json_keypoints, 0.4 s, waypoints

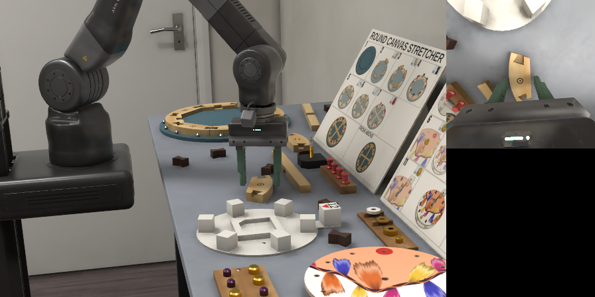R 418 -295 29, 0 0 -100, -95 30 0, 56. Base. Camera 161 -1666 488, 13 95 -27, 99 -15 -5
{"arm": {"points": [418.1, -295.6, 148.9, 453.9, -307.0, 28.7, 381.3, -283.9, 29.1]}, "base": [0.0, 0.0, 0.000]}

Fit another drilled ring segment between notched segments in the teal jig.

{"arm": {"points": [417.8, -295.5, 142.0, 453.6, -307.0, 21.8, 381.0, -283.9, 22.1]}, "base": [-0.1, 0.0, 0.000]}
